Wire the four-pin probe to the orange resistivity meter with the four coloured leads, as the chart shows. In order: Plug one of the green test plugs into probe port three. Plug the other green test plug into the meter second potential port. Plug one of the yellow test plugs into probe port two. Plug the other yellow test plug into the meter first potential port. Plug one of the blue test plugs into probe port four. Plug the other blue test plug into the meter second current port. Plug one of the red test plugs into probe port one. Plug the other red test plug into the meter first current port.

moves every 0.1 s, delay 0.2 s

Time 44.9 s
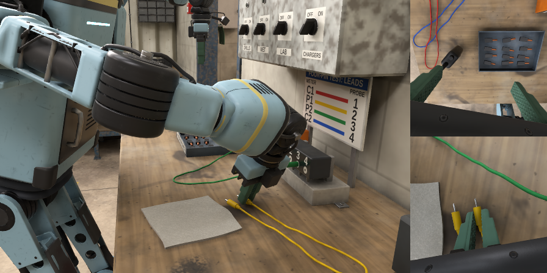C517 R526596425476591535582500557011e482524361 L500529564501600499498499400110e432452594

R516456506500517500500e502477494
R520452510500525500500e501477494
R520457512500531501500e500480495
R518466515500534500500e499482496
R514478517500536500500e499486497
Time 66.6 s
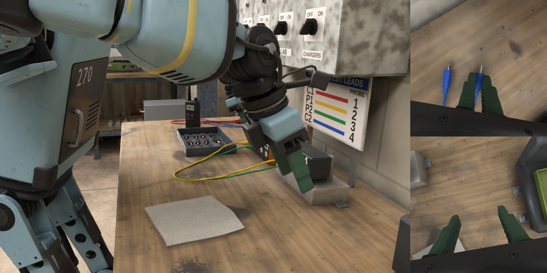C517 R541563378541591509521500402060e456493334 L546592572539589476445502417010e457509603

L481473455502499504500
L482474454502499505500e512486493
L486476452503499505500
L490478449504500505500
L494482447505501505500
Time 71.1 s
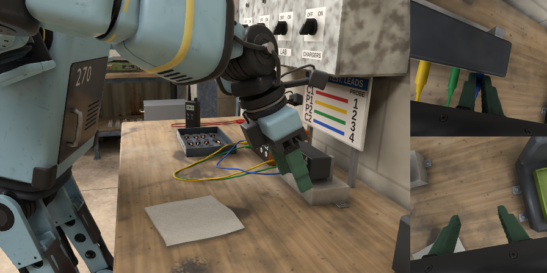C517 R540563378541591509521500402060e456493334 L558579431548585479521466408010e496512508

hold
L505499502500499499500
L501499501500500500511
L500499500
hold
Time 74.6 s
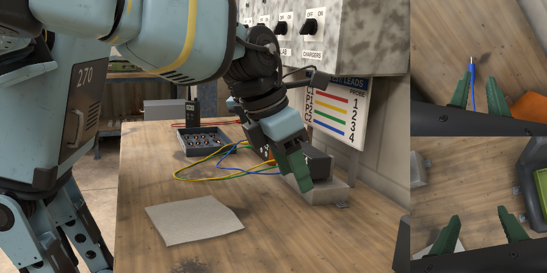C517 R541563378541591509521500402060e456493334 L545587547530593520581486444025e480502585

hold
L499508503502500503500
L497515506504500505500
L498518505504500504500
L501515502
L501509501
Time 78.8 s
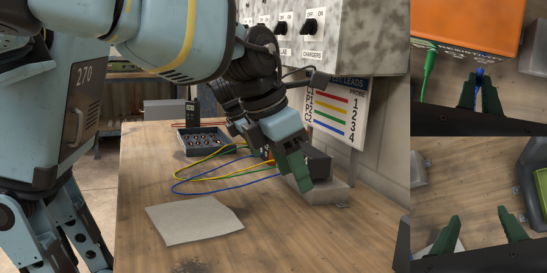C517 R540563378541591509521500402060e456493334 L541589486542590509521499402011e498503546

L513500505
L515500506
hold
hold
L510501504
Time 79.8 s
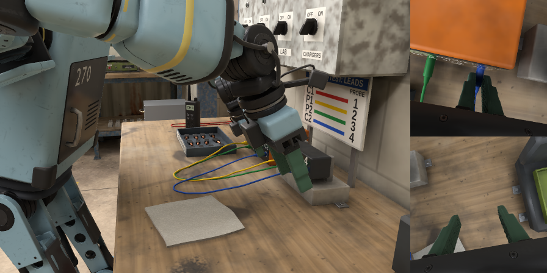C517 R540563378541591509521500402060e456493334 L543589487541591509522500402011e498504546

hold
hold
hold
hold
L499499500
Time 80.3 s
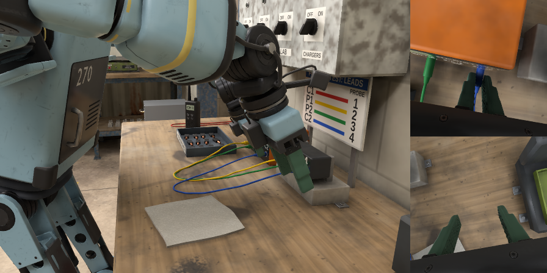C517 R541563378541591509521500402060e456493334 L543589487541591509522500402019e498504547

L498492499
L497482500500500500504
L493470506e497477511
L489463517
L486474535501501500500
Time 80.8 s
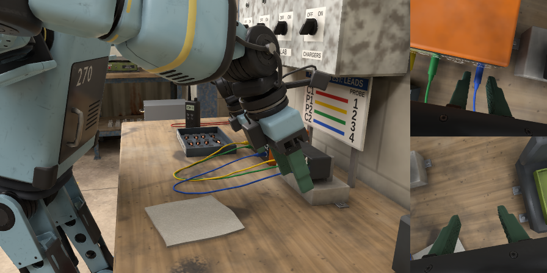C517 R541563378541591509521500402060e456493334 L542584487541591509521500402026e498502547

L485491551
L485501560501501501500e478494552
L487502560501501501500e474494551
L490502560500501501500e469497550
L494503560500502501500e465501549
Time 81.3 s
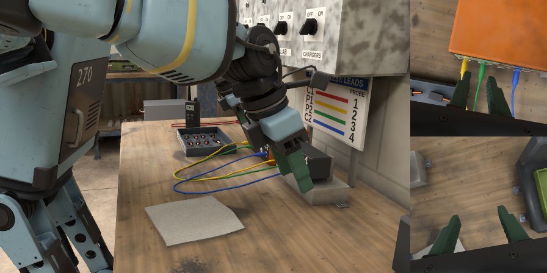C517 R541563378541591509521500402060e456493334 L535575510542590509520501402026e490493568

L497504561499502501500e460511549
L500505561498502501500e457516546
L502505561e457513539
L503504560498501500500e458514532
L504505561498500501500
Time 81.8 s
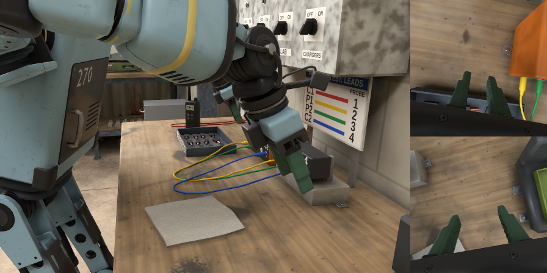C517 R541563378541591509521500402060e456493334 L533577542541591506516499401026e470496594

L504505562498498502500
L506502561497496502500
L507502561497495502500
L508503561498494502500
L509505560498494503500e495500502
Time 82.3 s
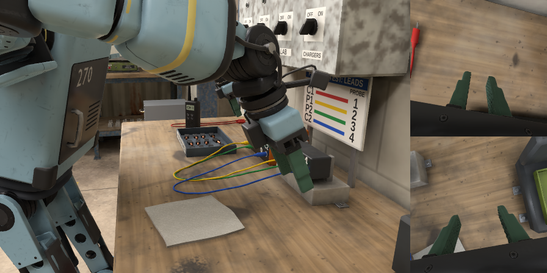C517 R541563378541591509521500402060e456493334 L535579575539592503520495402026e451501607

L512511555501497502500
L514516547505502500500
L511518533506504500500
L508513519505504499500
L505507508
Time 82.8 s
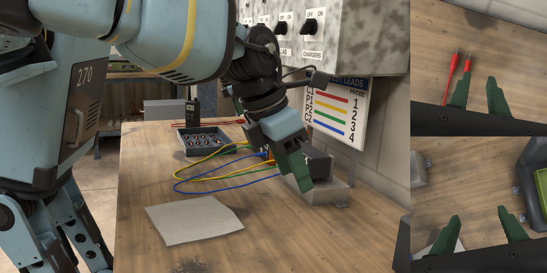C517 R541563378541591509521500402060e456493334 L541585604536593506524497403026e450503608

hold
hold
hold
hold
L500509499500499501500
L500518499500498501500
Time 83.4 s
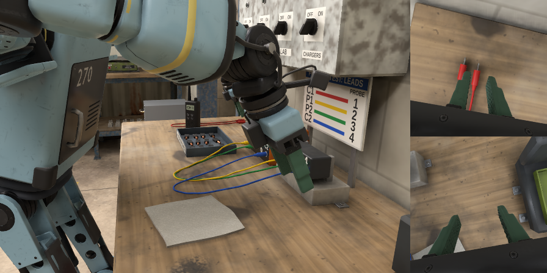C517 R541563378541591509521500402060e456493334 L543587608537593508521500402026e452505606

L500520499500498500500
L500515500
L499509500
hold
L500500500
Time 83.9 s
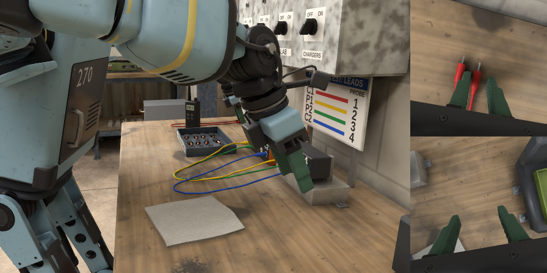C517 R541563378541591509521500402060e456493334 L543595607536593509523500403026e455507605

L500500500500500500474
hold
hold
hold
hold
hold
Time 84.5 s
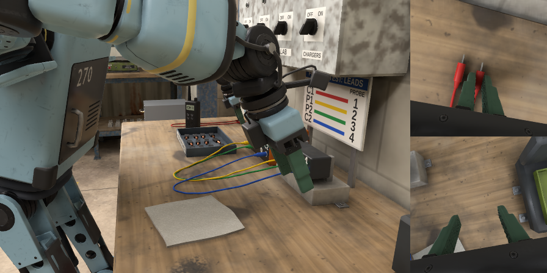C517 R541563378541591509521500402060e456493334 L542595607536593509523500403011e455507605

L499492497500501501500
L497482494499502501500e494491503
L492469486498506502500
L487463476497509503500
L487468463498512502500
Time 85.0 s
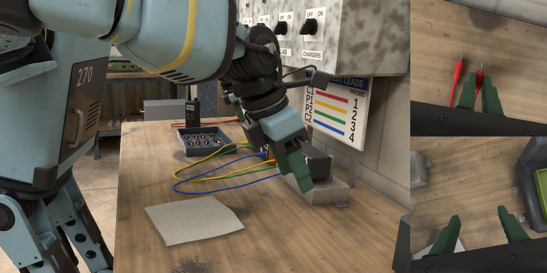C517 R541563378541591509521500402060e456493334 L542590605536593507521500402011e453506606

L490476452499514500500
L493487445499515499500
L495496442500515498500e507495497
L496500441501516497500e514495494
L496498441501517497500e517496492
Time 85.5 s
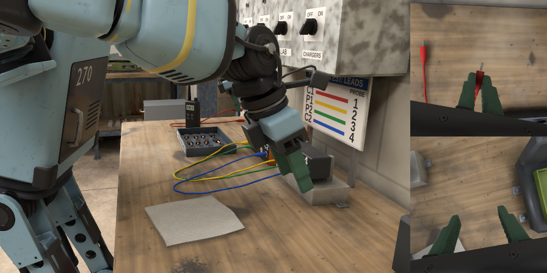C517 R541563378541591509521500402060e456493334 L536577582535593497497498400011e447502609

L495497441502520499500e519496491
L495495441503523499500e524494487
L495494442505523500500
L496491442505520500500
L497489443504515501500
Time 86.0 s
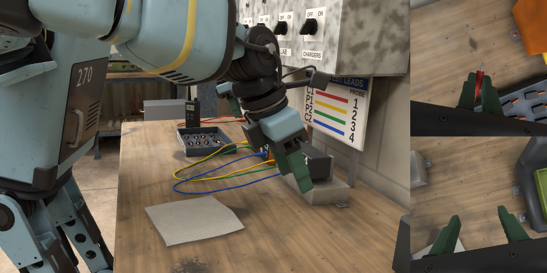C517 R541563378541591509521500402060e456493334 L534576550536593488461503408011e457499604

L499487444504510503500e536486470
L500485444504505504500e538483463
L501485444503501504500e536485460
L502487444502499504500e534489457
L503491445501498504500e531492455
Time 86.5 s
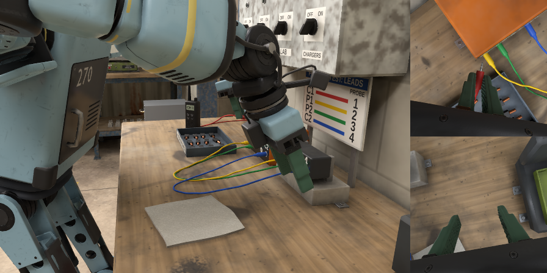C517 R541563378541591509521500402060e456493334 L533569520529595489443508418011e475493589

L504493444499496503500e527496455
L504495444497494503500e524499455
L505499444495492503500e521503455
L506501444494489502500e518505455
L507501445493481499500
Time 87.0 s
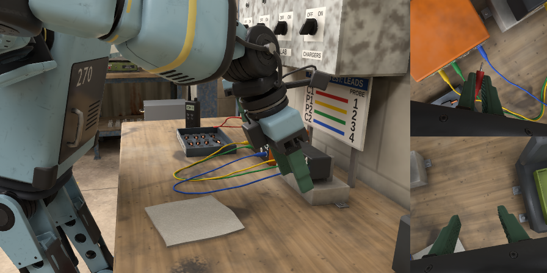C517 R541563378541591509521500402060e456493334 L534565490523597489449503414011e491489566

L507504449492473498500
L507504457492468495500
L508508466493466494500e505504460
L511519474495468493500e504510461
L514530481496473494500e503519465
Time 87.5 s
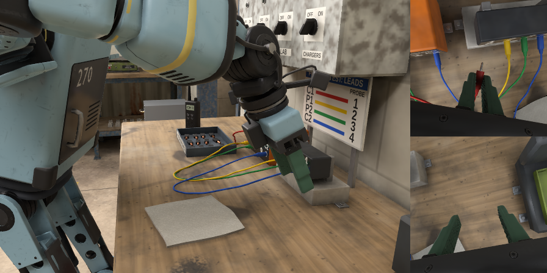C517 R541563378541591509521500402060e456493334 L538567463531594489491491401011e498493542

L512531490497484496500e502521477
L509521498
L504511502
L501504502500500500500
hold
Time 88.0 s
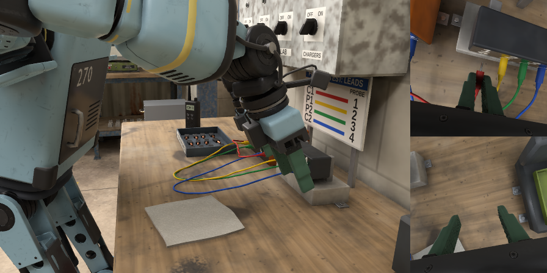C517 R541563378541591509521500402060e456493334 L544579456539592495522486403011e500500527

hold
L504500501
L509499502500500501500
L509499502
L508500502
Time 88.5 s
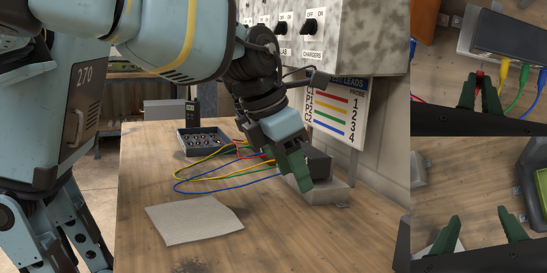C517 R541563378541591509521500402060e456493334 L545580457539592496522486403011e500501527

L508500502
L508500502500500499500
L509499503
L511499503501500498500
L511499504501499498500
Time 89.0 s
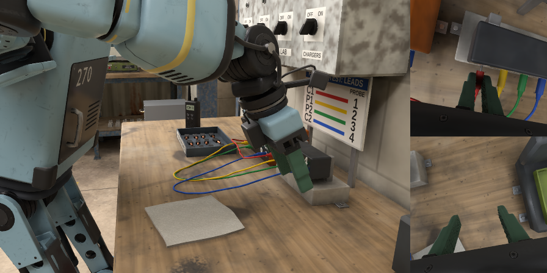C517 R540563378541591509521500402060e456493334 L549579458539592495522486403011e500502527

L513499504
hold
hold
hold
hold
